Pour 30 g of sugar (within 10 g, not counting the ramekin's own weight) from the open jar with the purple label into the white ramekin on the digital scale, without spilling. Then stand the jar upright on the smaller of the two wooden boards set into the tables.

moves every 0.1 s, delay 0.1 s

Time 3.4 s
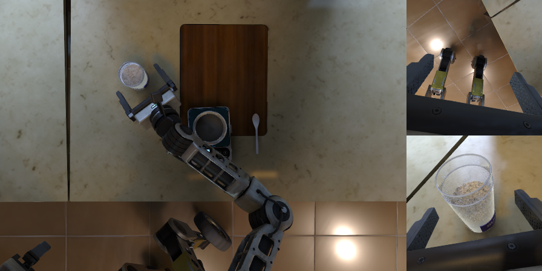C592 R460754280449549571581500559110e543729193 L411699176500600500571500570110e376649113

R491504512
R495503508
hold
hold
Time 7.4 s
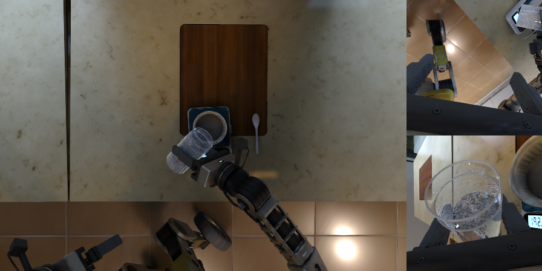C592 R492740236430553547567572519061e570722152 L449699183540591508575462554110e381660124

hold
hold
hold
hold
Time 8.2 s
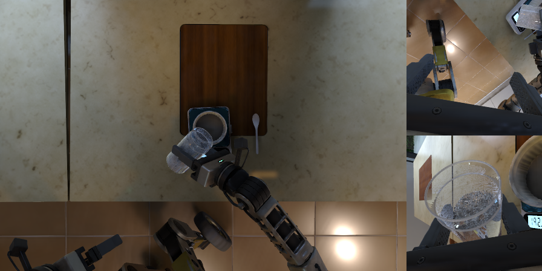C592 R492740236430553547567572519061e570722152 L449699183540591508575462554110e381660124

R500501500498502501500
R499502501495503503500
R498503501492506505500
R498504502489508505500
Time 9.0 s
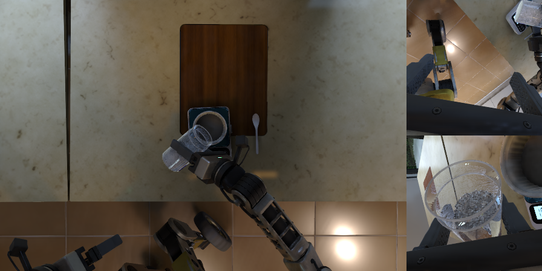C592 R490743238431556546558581490061e568726154 L449699183540591508575462554110e381660124

R498503504487510508500
R498503504487510508500
R498501505488510509500
R499500506489509510500
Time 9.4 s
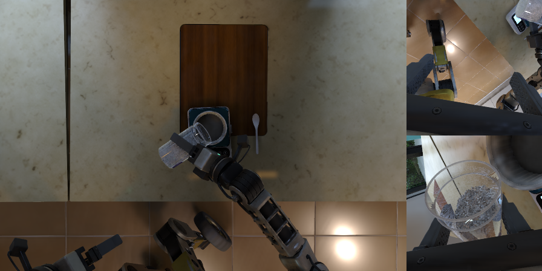C592 R489744240431556546547583469061e566728155 L449699183540591508575462554110e381660124

R500498506489508511500
R500497505490507512500
R501495504492506513500
R502494503493503513500
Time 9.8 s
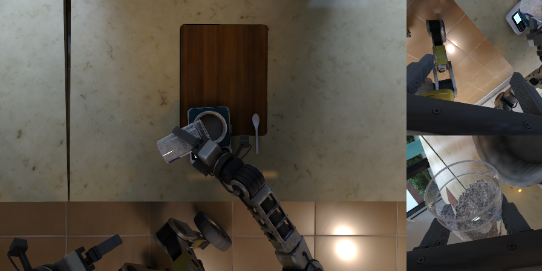C592 R489744242427551546526582449061e563731155 L449699183540591508575462554110e381660124

R503494502494501511500
R502494501495500509500
R501495500497500507500
R501496500499500505500
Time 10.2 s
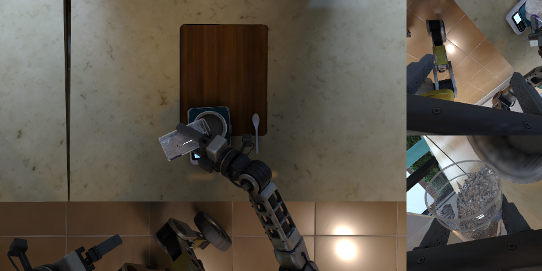C592 R490741243421543543512581442061e561733154 L449699183540591508575462554110e381660124

R501498500499500502500
hold
R500500500
hold
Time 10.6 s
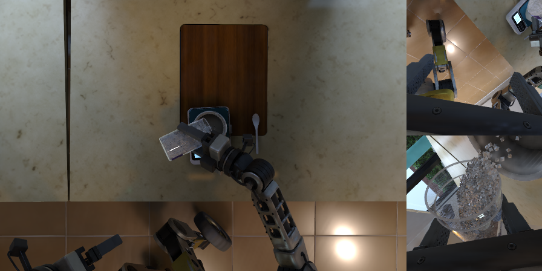C592 R490741243420541543510580442061e561733154 L449699183540591508575462554110e381660124

hold
hold
hold
hold
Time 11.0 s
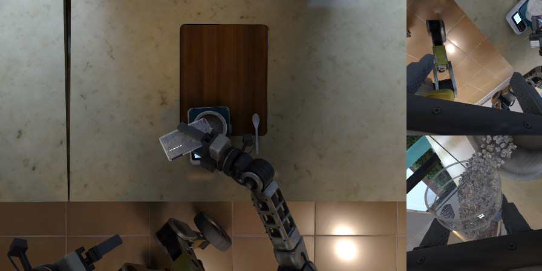C592 R490741243420541543510580442061e561733154 L449699183540591508575462554110e381660124

hold
hold
hold
hold
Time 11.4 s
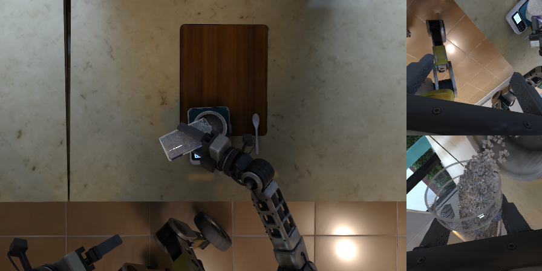C592 R490741243420541543510580442061e561733154 L449699183540591508575462554110e381660124

hold
hold
hold
hold
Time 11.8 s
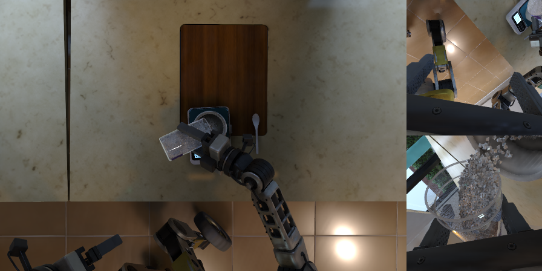C592 R490741243420541543510580442061e561733154 L449699183540591508575462554110e381660124

hold
hold
hold
hold
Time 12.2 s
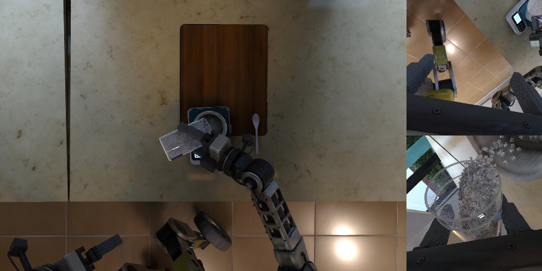C592 R490741243420541543510580442061e561733154 L449699183540591508575462554110e381660124

hold
hold
hold
hold
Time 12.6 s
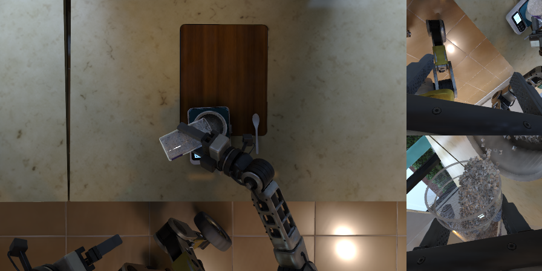C592 R490741243420541543510580442061e561733154 L449699183540591508575462554110e381660124

hold
hold
hold
hold
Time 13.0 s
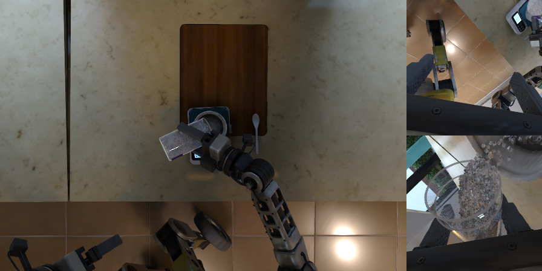C592 R490741243420541543510580442061e561733154 L449699183540591508575462554110e381660124

hold
hold
hold
R499501499502500497500
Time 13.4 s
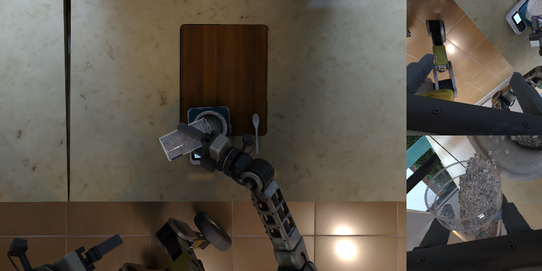C592 R490741243420541543510580442061e561733154 L449699183540591508575462554110e381660124

R499503499504500493500
R498505499505500489500
R497506498507499487500
R498506496508497487500
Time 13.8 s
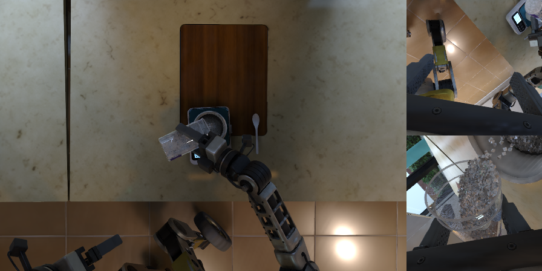C592 R490743243425548545520582446061e563731155 L449699183540591508575462554110e381660124

R499504495509494488500
R500502494510492488500
R501501494510491489500
R501499494511490491500
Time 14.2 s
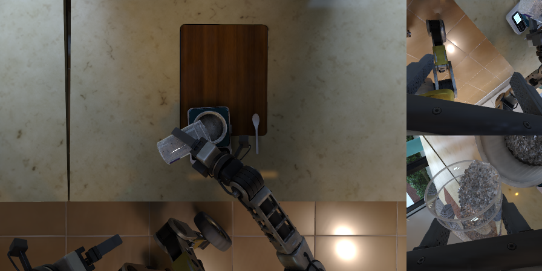C592 R489745241431556546540583461061e566728156 L449699183540591508575462554110e381660124

R501497495511491492500
R501497496509493494500
R501497497507494496500
R501498498
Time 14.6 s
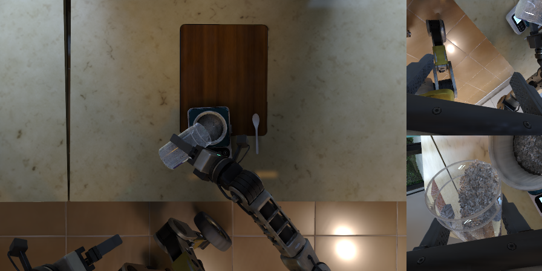C592 R490744239431557546552582477061e567726155 L449699183540591508575462554110e381660124

R500499499501499499500
hold
hold
hold
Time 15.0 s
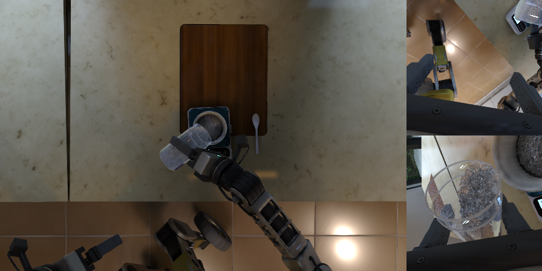C592 R490744238431557546555581482061e568725155 L449699183540591508575462554110e381660124

hold
R501498500502499500500
R501495499504497499500
R501492498506495497500
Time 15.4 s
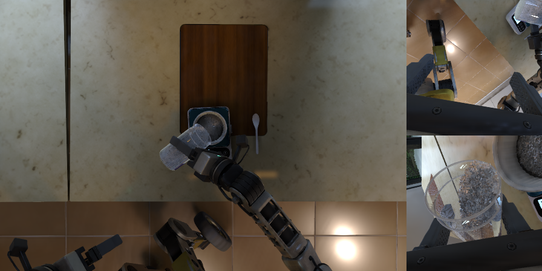C592 R490743238431556546555582483061e568725155 L449699183540591508575462554110e381660124

R502489498509494495500
R505487501511493493500
R508486507512493492500
R513487518512496490500
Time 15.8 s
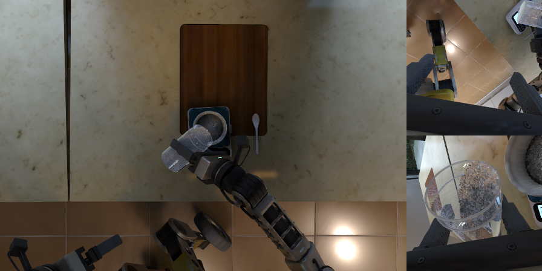C592 R491738238431556547563578500061e570722155 L449699183540591508575462554110e381660124

R519490528512499488500
R524492538511502487500
R527492545511504486500
R528492548510505486500
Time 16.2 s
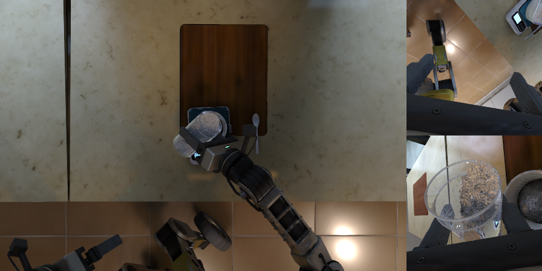C592 R500735251442559556576564513061e572718164 L449699183540591508575462554110e381660124

R529492548510505486500
R529492548511505485500
R529492548511505485500
R529492548511505485500
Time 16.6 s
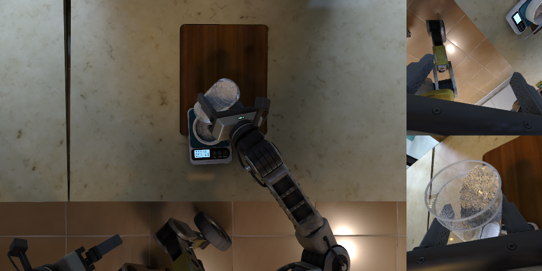C592 R512732272459560569589543515061e571712175 L449699183540591508575462554110e381660124

R529491548511505486500
R529491547511505486500
R529491546511505486500
R528494544510505486500
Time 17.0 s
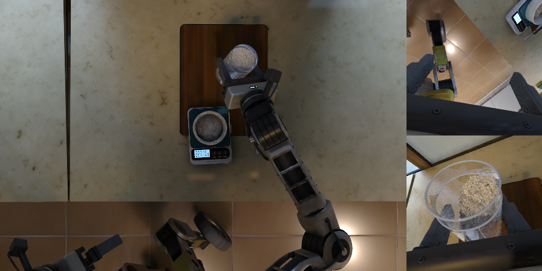C592 R525728292476555580597521514061e569705186 L449699183540591508575462554110e381660124

R525498540509505487500
R519506532507504490500
R513515522505502493500
R508526511503501496500
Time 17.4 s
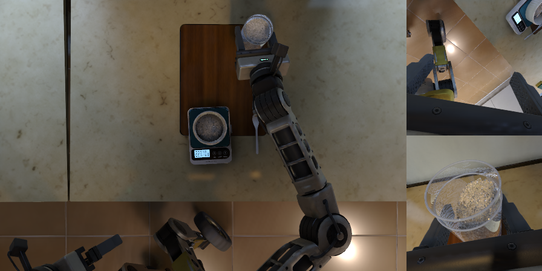C592 R534728307489549586599504510061e567700192 L449699183540591508575462554110e381660124

R503534504
R501539500
R500538499
R499535499
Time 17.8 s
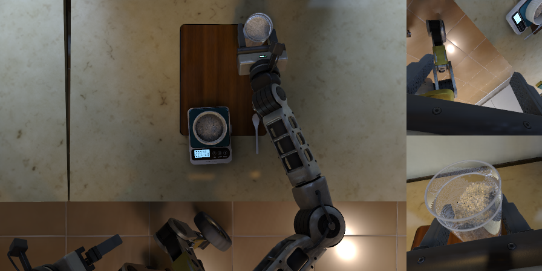C592 R536743310492547588600500509061e563704195 L449699183540591508575462554110e381660124

R499531499
R499524499
R500517499
R500509500
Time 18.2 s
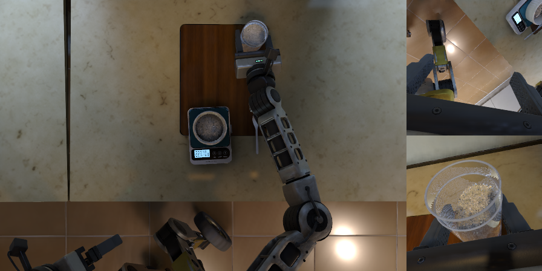C592 R536755310492547588600500509061e559711195 L449699183540591508575462554110e381660124

R500504500
hold
R500500499
hold
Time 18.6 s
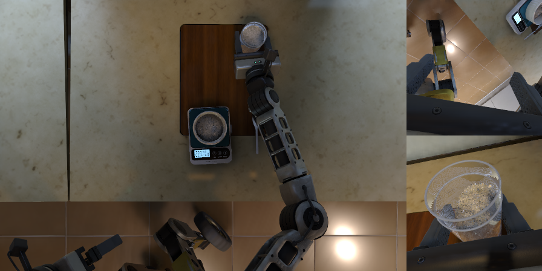C592 R536757310492547588600500509061e559712195 L449699183540591508575462554110e381660124

hold
R500500500500500500531
hold
hold
